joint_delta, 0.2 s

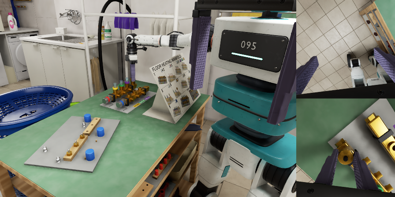R joints 118 114 -108 52 -104 90 -38, 91 -801 889, 0 0 -100, 38 93 0, 33. L joints 116 32 -82 79 -71 115 -127, 474 183 1207, 0 0 -100, 0 -100 0, 128. Torso joints 388. Base. Camera 737 354 1328, -51 -76 -41, -83 55 1

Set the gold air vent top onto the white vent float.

R516499495495490504762490 L500499500499500500500500 B500500500
